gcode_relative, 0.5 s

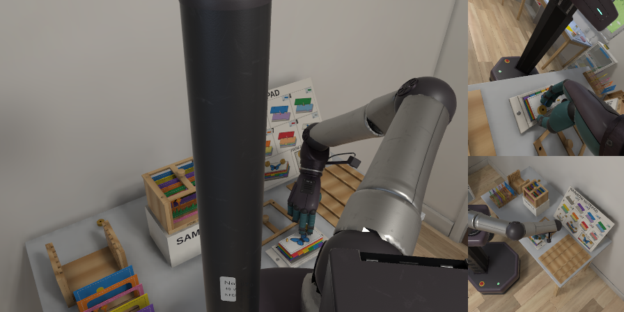R 484 21 57, 0 0 -100, -97 22 0, 25, tips 15 27 124, 24 66 126, 6 66 125, -10 40 66, -21 39 60. Base. Camera -286 121 811, 81 10 -57, 12 -99 -1

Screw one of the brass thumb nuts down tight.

G91 G1 X0.1 Y0.6 Z-2.0 A0.0 B0.2 C-12.6 S14.7
M100 (thumb) 0.1 3.2 0.0
M100 (index) 0.1 -3.2 -0.3
M100 (middle) 0.0 0.5 0.2
